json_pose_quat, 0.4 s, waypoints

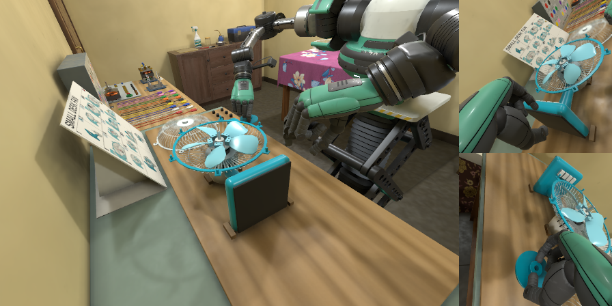R 402 -215 908, 0 -1 -100, 55 83 -1, 8, tips 18 30 106, 18 63 108, 6 44 66, -9 40 58, -21 40 53. L 520 149 1035, 16 -20 -97, -63 73 -25, 17, tips 15 -24 124, 15 -70 125, 6 -44 74, -10 -40 66, -22 -39 60. Base. Camera 773 372 1246, -36 -74 -57, -87 48 -9
{"right": {"position": [0.402, -0.215, 0.908], "rotation": [0.003, 0.289, 0.957, -0.006], "gripper": 0.008, "thumb": [0.018, 0.030, 0.106], "index": [0.018, 0.063, 0.108], "middle": [0.006, 0.044, 0.066], "ring": [-0.009, 0.040, 0.058], "little": [-0.021, 0.040, 0.053]}, "left": {"position": [0.520, 0.149, 1.035], "rotation": [0.041, -0.346, 0.929, -0.122], "gripper": 0.017, "thumb": [0.015, -0.024, 0.124], "index": [0.015, -0.070, 0.125], "middle": [0.006, -0.044, 0.074], "ring": [-0.010, -0.040, 0.066], "little": [-0.022, -0.039, 0.060]}, "base": [0.000, 0.000, 0.000]}

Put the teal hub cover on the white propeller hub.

{"right": {"position": [0.475, -0.160, 0.984], "rotation": [0.002, 0.357, 0.934, -0.005], "gripper": 0.000, "thumb": [0.018, 0.035, 0.104], "index": [0.019, 0.055, 0.104], "middle": [0.006, 0.045, 0.063], "ring": [-0.010, 0.042, 0.056], "little": [-0.021, 0.041, 0.051]}, "left": {"position": [0.521, 0.149, 1.034], "middle": [0.006, -0.044, 0.075], "little": [-0.021, -0.039, 0.060]}}
